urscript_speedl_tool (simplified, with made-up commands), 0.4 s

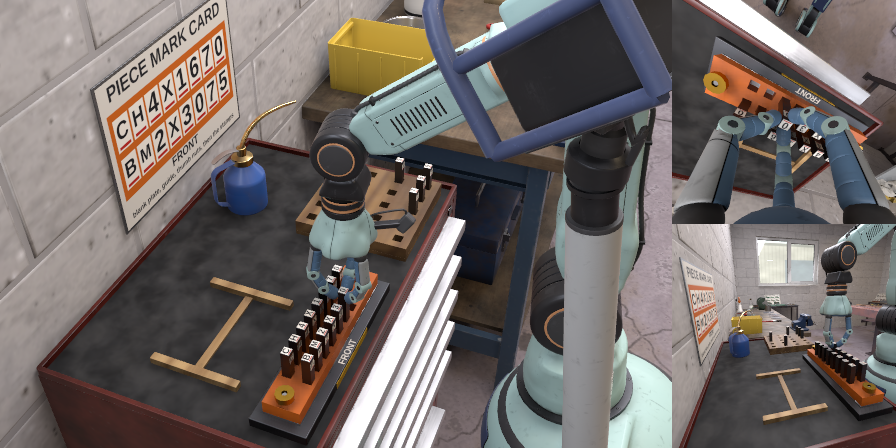R -7 827 851, -1 100 -3, -38 -3 -92, 11, tips 0 -12 146, 13 7 147, -13 7 147. Base. Camera 933, -1 64 77, 100 2 0

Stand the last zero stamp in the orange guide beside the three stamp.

speedl(in_tool([0.000, 0.000, 0.024, 0.00, 0.00, 0.00]), a=5)
rq_move(255)
set_thumb([0.000, 0.000, 0.000])
set_index([0.000, 0.000, 0.000])
set_middle([0.000, 0.000, 0.000])
set_base([0.000, 0.000, 0.000])
